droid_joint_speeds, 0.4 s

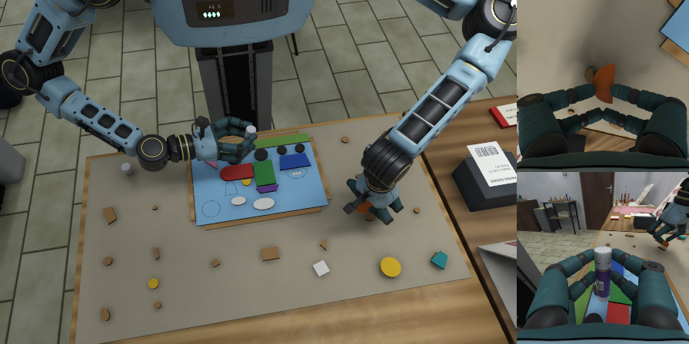R joints -4 52 -49 117 122 -45 -14, 221 -7 112, -16 97 -18, 99 17 0, 16, tips 18 -16 131, 19 17 130, -19 17 131, -19 -16 130. L joints 78 50 -112 103 -107 73 -94, 404 255 35, -9 17 -98, -89 -45 0, 15, tips 19 16 109, 19 -16 108, -19 -7 109, -19 7 109. Torso joints 747. Base. Camera 723 -53 805, -50 7 -86, 17 99 -2

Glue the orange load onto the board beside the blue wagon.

[0.00, 0.00, 0.00, -0.01, 0.00, 0.00, 0.00, 0.99, 0.003, 0.002, -0.002, 0.000, 0.000, 0.000, 0.000, 0.000, 0.000, 0.000, 0.000, 0.000, -0.04, -0.29, -0.11, 0.56, -0.29, 0.15, 0.31, 0.90, 0.000, -0.002, -0.002, 0.000, 0.000, 0.000, 0.000, 0.000, 0.000, 0.000, 0.000, 0.000, 0.001, 0.000, 0.000, 0.000]
